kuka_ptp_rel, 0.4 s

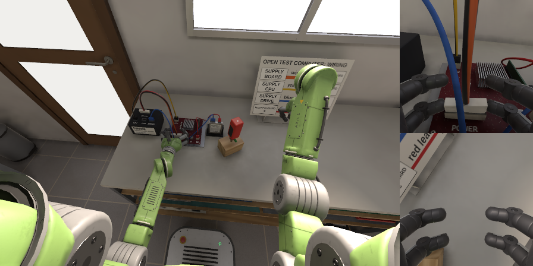R joints 9 -8 87 45 112 139 -104, 550 -337 1080, 20 -28 -94, -82 -57 -1, 45, tips 18 -31 131, 18 30 131, -18 31 131, -18 -30 131. L joints -4 -35 45 76 164 16 -77, 590 172 908, 95 -2 -31, 0 -100 7, 43, tips 18 30 132, 18 -29 131, -18 -33 133, -18 33 133. Torso joints 756. Base. Camera 106 6 1593, 58 5 -81, 9 -100 0

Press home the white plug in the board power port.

R: PTP_REL {A1 -0.03, A2 0.15, A3 -0.12, A4 -0.08, A5 0.02, A6 -0.04, A7 0.05}
R: GRIP(44.7)
L: PTP_REL {A1 0.02, A2 0.09, A3 -0.01, A4 -0.10, A5 0.07, A6 0.00, A7 -0.07}
L: GRIP(35.6)
L: SET_thumb({thumb_x 0.0, thumb_y 3.2, thumb_z 2.2})
L: SET_index({index_x 0.0, index_y 3.5, index_z -1.3})
L: SET_middle({middle_x 0.0, middle_y -5.4, middle_z 2.4})
L: SET_ring({ring_x 0.0, ring_y 4.9, ring_z 2.3})
